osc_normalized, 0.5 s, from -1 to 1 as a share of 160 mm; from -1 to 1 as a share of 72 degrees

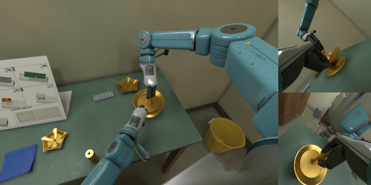R 466 -263 121, 0 0 -100, -90 45 0, 22, tips 13 24 124, 20 61 125, 4 60 125. L 412 -204 62, 45 -49 -74, -51 54 -67, 0, tips 14 -42 123, 21 -51 125, 4 -50 125. Base. Head -28 49. Camera 140 -36 573, 58 -31 -75, -46 -89 0

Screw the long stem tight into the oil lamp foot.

[0.004, 0.020, -0.009, -0.005, 0.001, -0.787, 0.86, 0.004, 0.013, -0.001, 0.000, 0.000, 0.000, -0.003, -0.006, -0.005, 0.000, 0.000, 0.000, 0.000, 0.000, 0.000, 1.00, 0.000, 0.000, 0.000, 0.000, 0.000, 0.000, 0.000, 0.000, 0.000, 0.000, 0.000, 0.000, 0.000, 0.000]
